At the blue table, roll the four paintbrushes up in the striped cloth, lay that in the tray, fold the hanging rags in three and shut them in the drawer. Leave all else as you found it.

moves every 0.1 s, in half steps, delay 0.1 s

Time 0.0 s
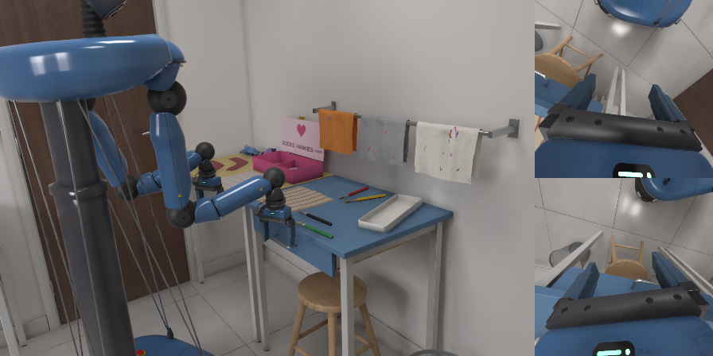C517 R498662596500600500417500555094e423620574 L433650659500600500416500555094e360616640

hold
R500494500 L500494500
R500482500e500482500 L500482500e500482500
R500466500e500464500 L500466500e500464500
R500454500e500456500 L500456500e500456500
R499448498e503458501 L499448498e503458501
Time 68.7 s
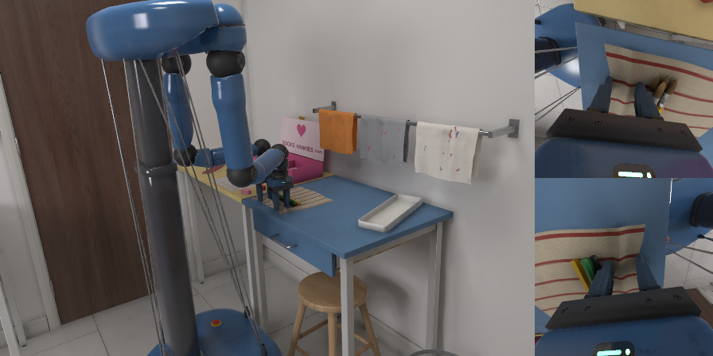C517 R503659672499600500415500448037e471598599 L486659701500600500585501552037e409598682

R502508499 L498506501500500500497
R502510499
R502510499500500500494 L498508501500500500496
R502508499
hold
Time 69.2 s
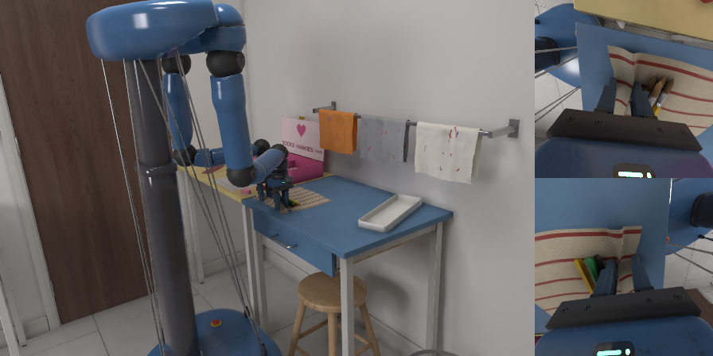C517 R503659672500600500415500448028e471598599 L486659701500600500586500552028e409598682

hold
R502508499500500500494 L500506500499500503494
hold
L500506500500500500500
hold
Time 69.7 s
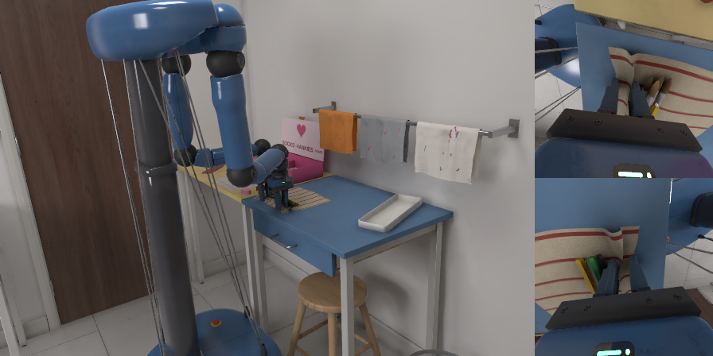C517 R503659672499600500415500448022e471598599 L486659701499600500585501552022e409598682

hold
hold
hold
L500508500
hold
L498506501
hold
hold
L500508500
hold
hold
L500506500
hold
hold
L500508500
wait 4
L500506500
hold
hold
L500508500
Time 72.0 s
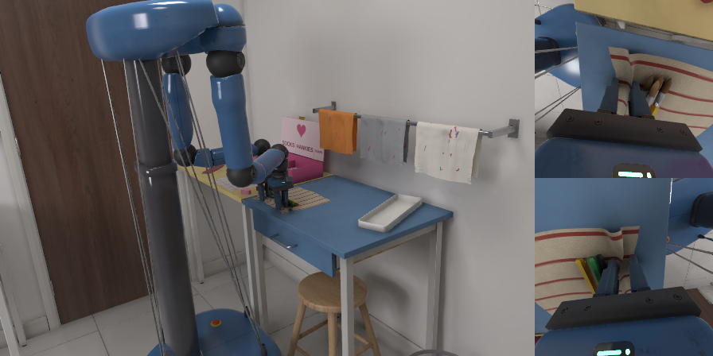C517 R503659672499600500415500448022e471598599 L486659701499600500585501552022e409598682

hold
hold
hold
L500506500
hold
hold
L500508500
hold
hold
hold
L500506500
hold
hold
L500508500
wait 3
L500506500
hold
hold
L500508500
hold
hold
R500508500500500500494 L500506500500500500494
hold
L500508500
hold
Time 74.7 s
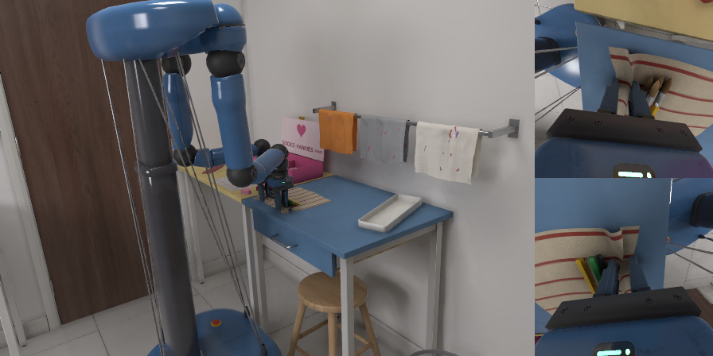C517 R503659672500600500415500448022e471598599 L486659701500600500585500552022e409598682

R501506497500500500497
L498506501
R502508499500500500495 L498506501500500500494
hold
L500508500500500500497
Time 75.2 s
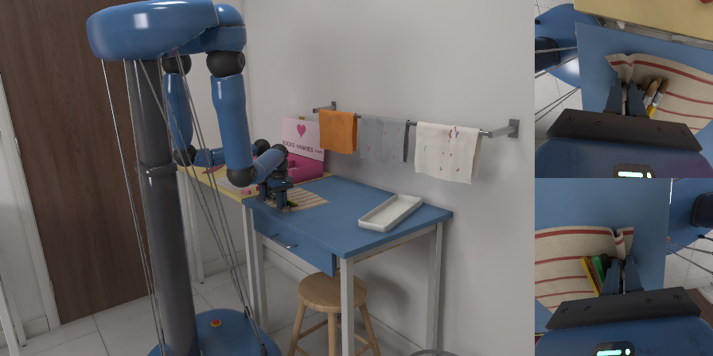C517 R503659672500600501415500448010e471598599 L486659701500600500585500552012e409598682

hold
R499508498498500501497 L500508500498500501497
hold
L498506501501500502504
hold
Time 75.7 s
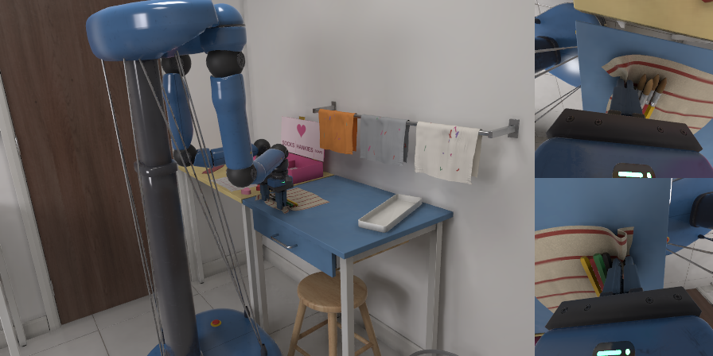C517 R503659672499600500415500448008e471598599 L486659701500600499585501552003e409598682

R501510497500500500497 L498506501500500500497
R501508497 L498508501
hold
L498508501501500502504
L498508501501500502504
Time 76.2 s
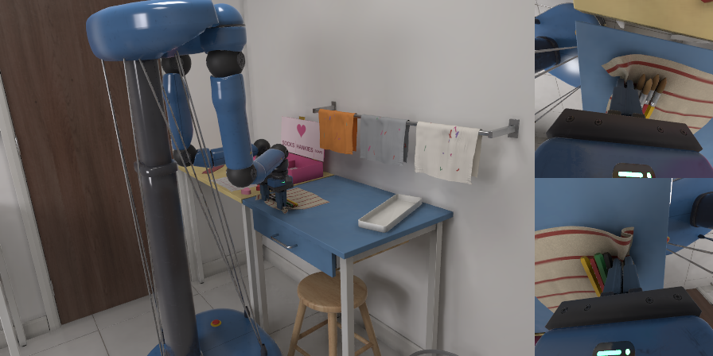C517 R503659672500600500415500448007e471598599 L486659701500600500585500552003e409598682

R501510497
hold
hold
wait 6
R502504499498500501500 L498502501498500504500
R502496499496500505500 L499496503496500505500
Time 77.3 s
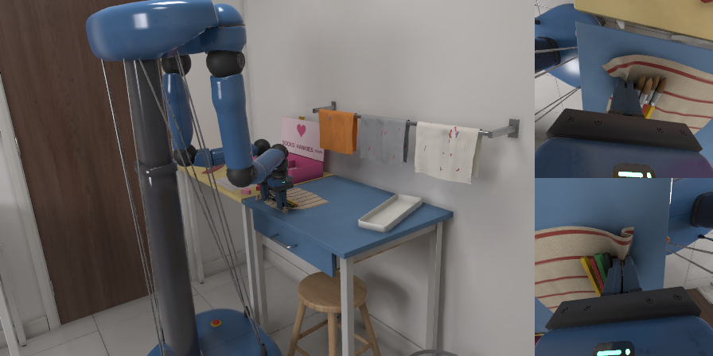C517 R503659672500600500415500448007e471598599 L486659701499600500585501552003e409598682

R502492499496500505500 L501490502498500504500
R503490501498500504497 L501486502498500504500
R503486501496500505500 L501486502499500506500
R503486501496502505500 L501486502497500507500
R504490500496502505504 L502488503
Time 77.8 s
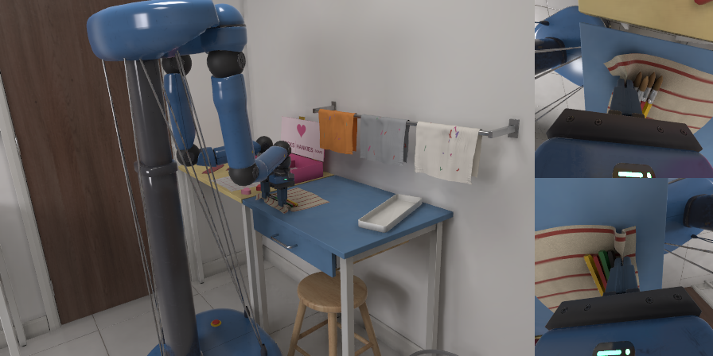C517 R504656672494600497415494448002e473597602 L487656701494600496585507552003e413598683

R506490501498500504500 L502490503498500504500
R506490501496500505500 L502490503497500507500
R507490503494500506500 L505490504495500508500
R507488503494500506500 L505488504495500508500
R509488504497500507500 L506490506497500507500
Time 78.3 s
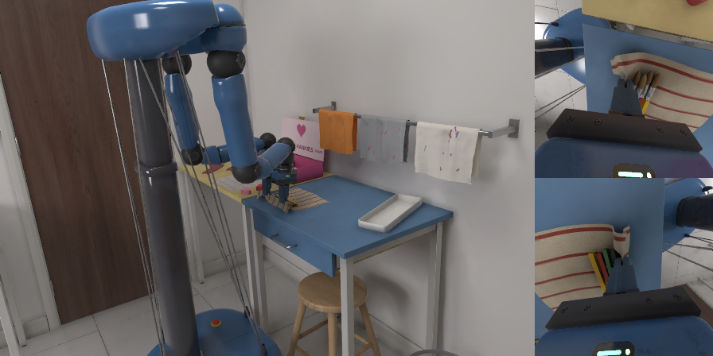C517 R505653673490599494415488449002e475597605 L488653702490599493585512552003e416598684

R509490504495500508500 L509490506497500507500
R509492504494500506500 L509492506496500509500
R509494504496500505500 L509494506496500509500
R509496504495500508500 L509496506497500507500
R510498505495498508500 L510498508497500507500
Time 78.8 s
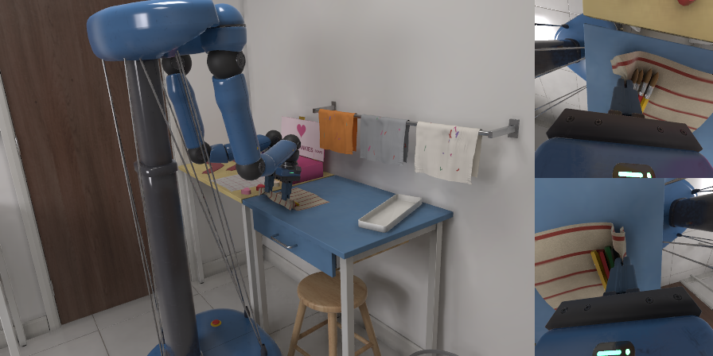C517 R508651675482598490416480450002e479595611 L491651704483598489584521551003e424597687

R510500505496498505500 L509498506497500507500
R510500505496500505500 L509498506497500507500
R512500504496500505500 L510500508497502507500
R512500504496500505500 L511500507497502507500
R513500506496500505500 L511500507497500507500
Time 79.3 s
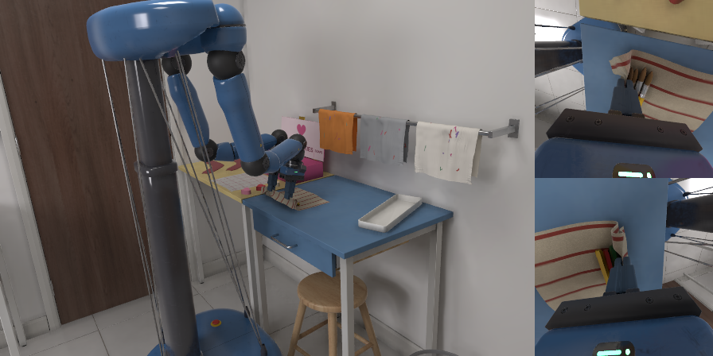C517 R511651676477596486418473450002e483593616 L493651706477596486583527549003e431596689

R513500506496500505500 L511500507496500505500
R510500505496500505500 L510500508498500504500
R507500503 L506500506499500503500
hold
hold
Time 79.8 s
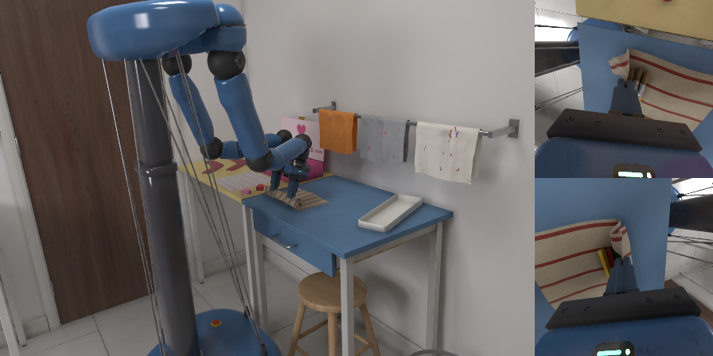C517 R513651678474595484419469451002e486591620 L496651707474595483582531549003e435595691

hold
hold
hold
hold
hold
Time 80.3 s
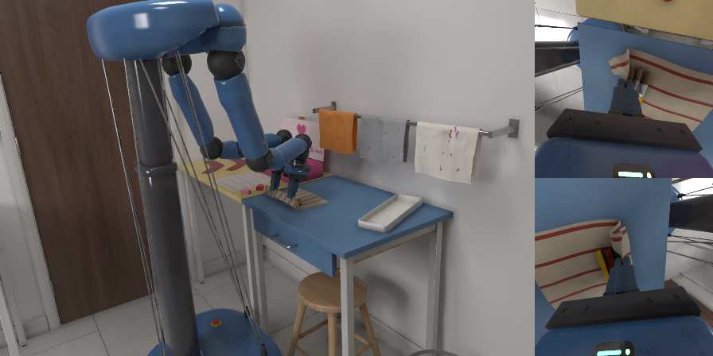C517 R513651678474595484419469451002e486592620 L496651707474595483582531549003e435595691

hold
hold
R503500501 L504500502
R509500504 L509500506502500499500
R510500505501500497500 L510500508503498498500
R510500505502500496500 L509502506503498498500
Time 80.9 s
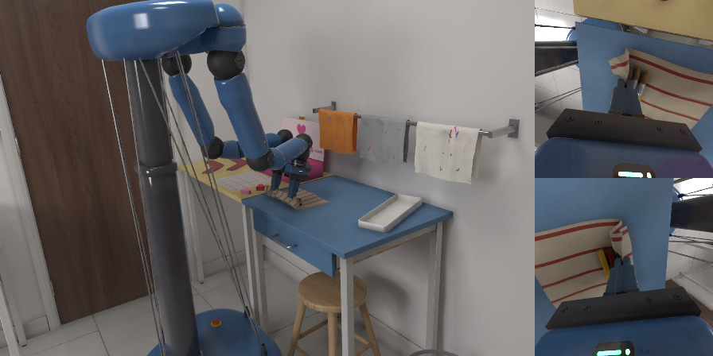C517 R514651678474595484418470451002e487591620 L497651708474595484582530549003e436594691

R509500504 L508502505503500498500
R508500502502500496500 L508500505503500498500
R507502503 L506500506502500496500
R508504505502500496500 L506502506504500495500
R509504504503500493500 L506506506504500495500
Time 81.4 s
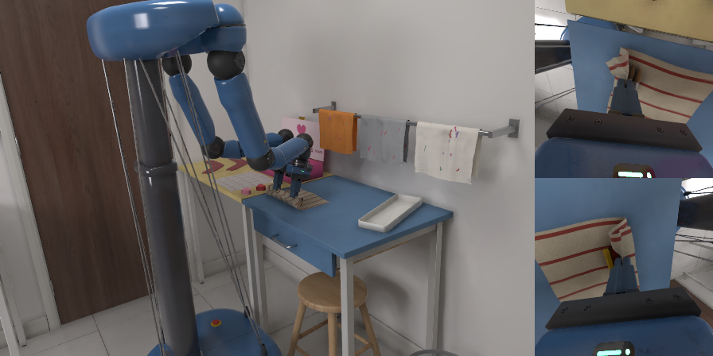C517 R517651680477596486418473450002e487591621 L499651709477596486582526550003e437594692

R508504502503500493500 L507506503504500495500
R507506503503500493500 L505506504504500495500
R507508503503500493500 L505506504504500495500
L502504503
hold
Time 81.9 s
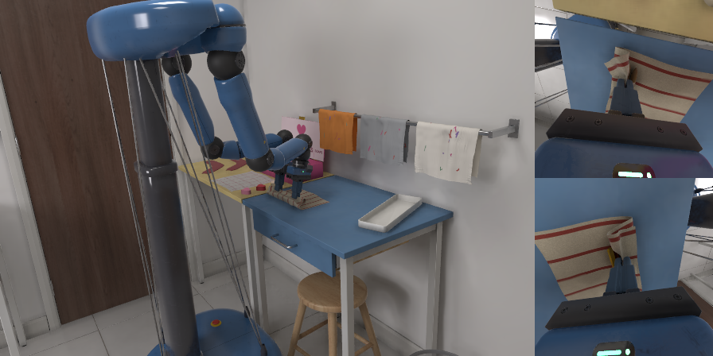C517 R519653681482598489416479450002e486591620 L501653710482598489583521551003e436594691

hold
R500502500501498497510 L500502500501500497510
R502502499502498496508 L501502502502500496508
R502502499502500496500 L501500502502502496500
R503502501501500494515 L504500502502502496515
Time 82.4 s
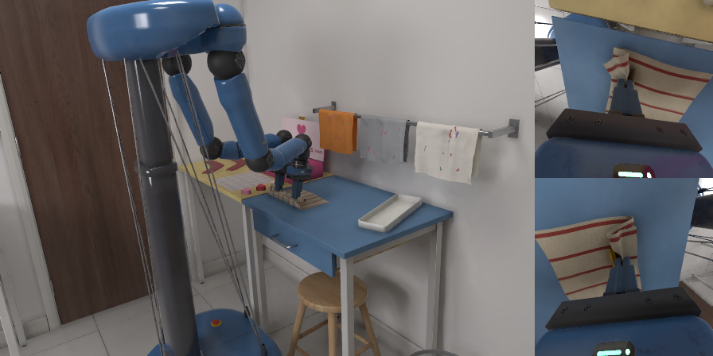C517 R519653681484598490416481449006e486592619 L501653710484598490584519551003e435595691

R505500504503500493500 L507502503505500492500
R506500506505500492513 L507500503505500490513
R506500506505500490500 L507500503505500490500
R508500505505500490522 L508500505506500491519
R509500504505500490500 L508500505506500491500
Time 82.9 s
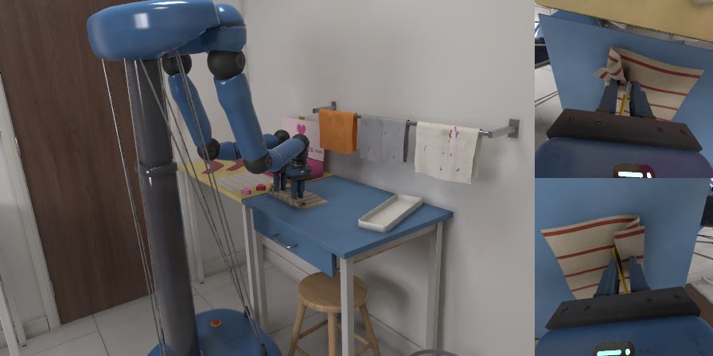C517 R521653682492600494415490448032e484593617 L503653712492600495585509552032e432596690

R510500505506500491508 L510500505505500490508
R511500507506500491500 L511500507505500490500
R511500507505500490500 L511500507506500491500
R510502505505500492500 L510502505505500492500
R510502505504500495500 L510500505503500493500
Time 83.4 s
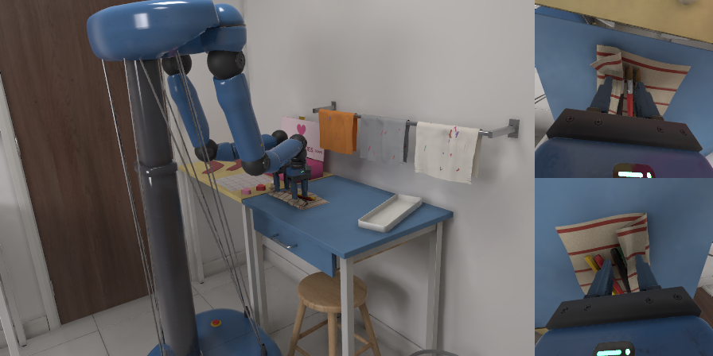C517 R524653684500600500415500448040e482593616 L506653713501600501586499552040e430596689

R511502507503500493500 L511500507504500495500
R511500507503500493500 L513500506504500495500
R511500507504500495500 L511502507501500494500
R513500509504500495500 L513502509501500494500
R511500507502500496500 L511500507504500495500
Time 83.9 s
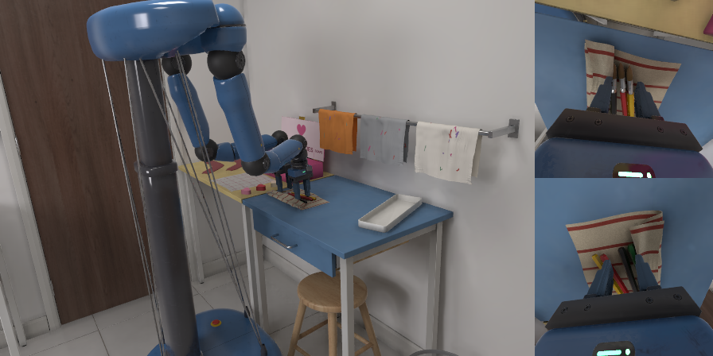C517 R527654686505600503415506448040e482593616 L509654715505600503585494552040e430596689

R511500507502500496500 L511500507504500495500
R513502506 L511500507
R513502506 L513500506
R511500507 L513500506
R511500507 L511502507
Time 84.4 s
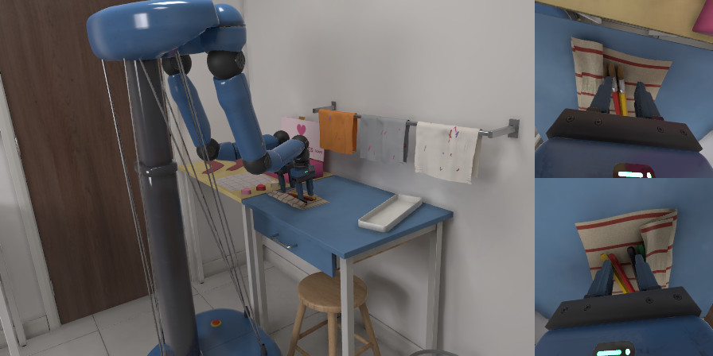C517 R530654688507600504415508448040e484593618 L513654717507600505585491552040e432595690

R511502507 L511502507
R510500508 L511500507
R510500508 L509502506
R510502505 L509502506
L507500503
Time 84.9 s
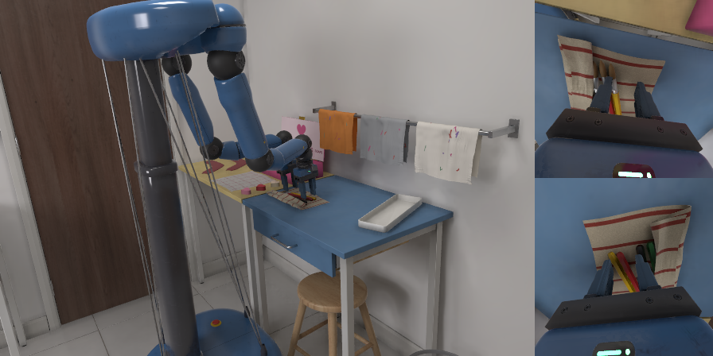C517 R534655690507600504415508448040e486591620 L516655719507600505585491552040e436595691

hold
R500498500
hold
hold
hold
R508496505 L509498506498500501500
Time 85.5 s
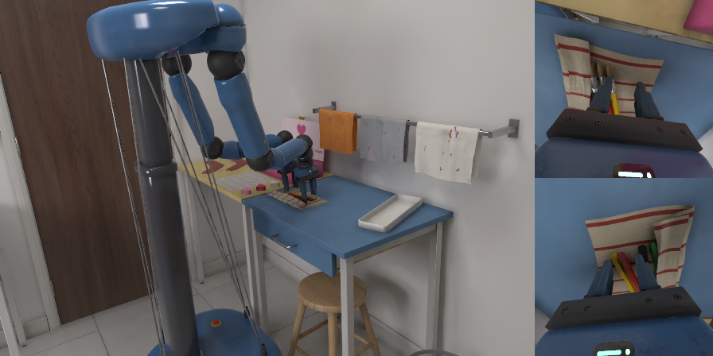C517 R534654690507600504415508448040e487591620 L516654719508600505585491552040e436594691

R515492509498500501503 L517496513498500504503
R519492512498500504500 L520496513498500504500
R518494510498500504500 L521496510498500504500
R516494511498500504500 L518498510498500504500
R516496511498500504500 L515498509498500504505
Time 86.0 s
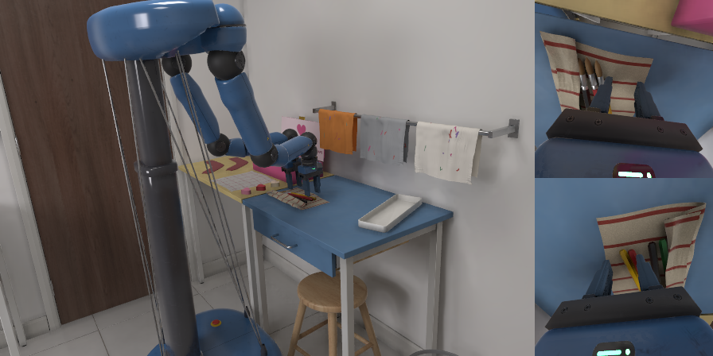C517 R538653693504600502415505448043e491588626 L521654723504600502585495552043e444592694

R522498512498500504500 L513498509498500504500
R525500513 L511498507498500504500
R526502514499500503503 L510498505498500504500
R524504516499500503500 L507500503498500504500
R520504513499500503500 L504500502
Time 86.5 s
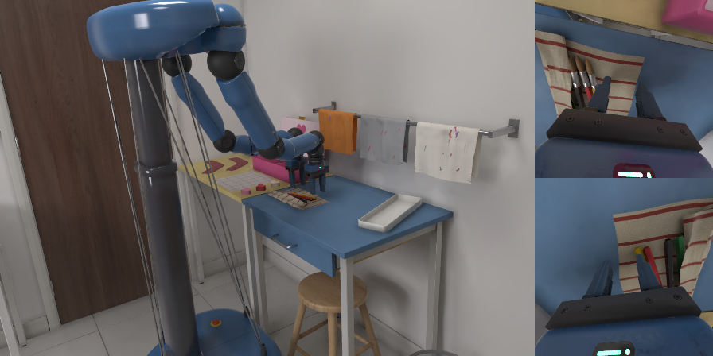C517 R545653697501600501415501448043e498582633 L524654724500600500585500552045e449589697

R514506508498500501500 L501502502499500503500
R508508505 L500504500
R503510501500500500500 L502506499498500501500
R501512502 L503510501498500501500
R501514502 L501512502
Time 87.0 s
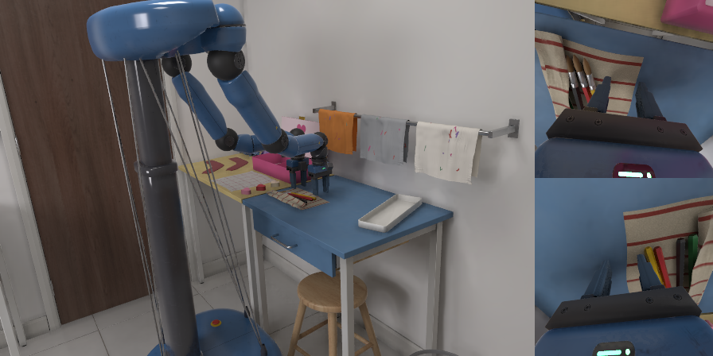C517 R547656698500600500415500448046e500579635 L525655725499600499585502552045e451588697

R501512502 L500512500499500503500
R500508500 L500512500
R496504498 L500506500
R495502496
R490500492
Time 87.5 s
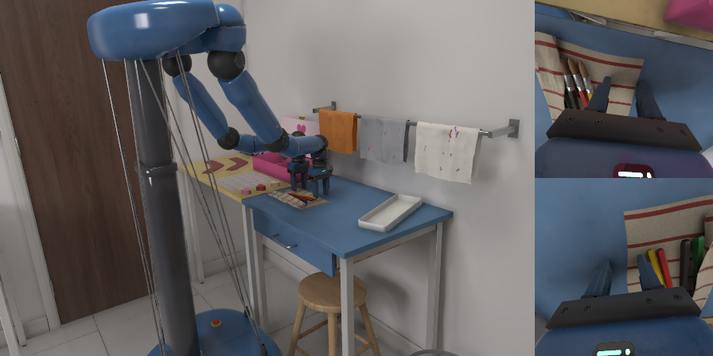C517 R547658698501600500415500448046e501579636 L525658725497600498585503552045e452587698

R485498491
R483498492
R482500490
R481500488
R481500488
